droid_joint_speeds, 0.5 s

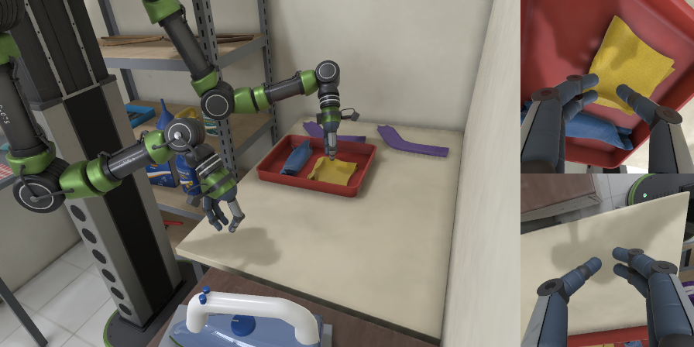R joints -32 -11 121 -25 -78 -142, 406 -71 62, 0 0 -100, -99 14 0, 13, tips 0 -16 146, 12 15 147, -12 15 147. L joints 28 12 90 45 -102 94, 522 361 42, 4 -5 -100, 39 -92 6, 22, tips 0 20 145, 12 -19 146, -12 -19 146. Torso joints 660. Base. Camera 828 -572 592, -45 72 -53, 88 47 -11

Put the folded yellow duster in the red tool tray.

[0.00, 0.00, 0.00, 0.00, 0.00, 0.00, 0.89, 0.000, 0.000, 0.000, 0.000, 0.000, 0.000, 0.000, 0.000, 0.000, -0.31, -0.34, 0.44, -0.53, 0.75, 1.25, 0.83, 0.000, 0.000, 0.000, 0.000, 0.000, 0.000, 0.000, 0.000, 0.000, 0.000, 0.000, 0.000, 0.000]
